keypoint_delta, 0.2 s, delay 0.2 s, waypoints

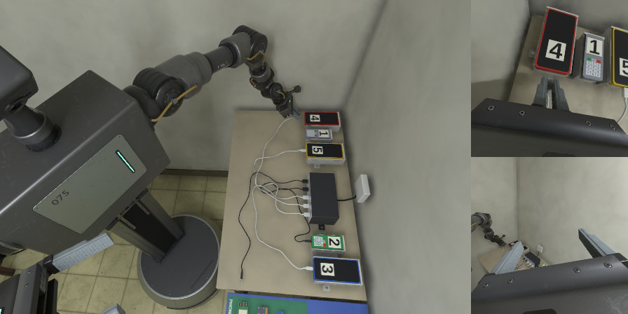R -188 358 51, 86 7 50, 49 -41 -77, 110. L 218 1041 842, 62 79 -6, -8 -1 -100, 11. Base. Camera 1104, -6 86 51, 100 7 0

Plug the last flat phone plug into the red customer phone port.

R500500500 L508508498501500511499500489 B500500500
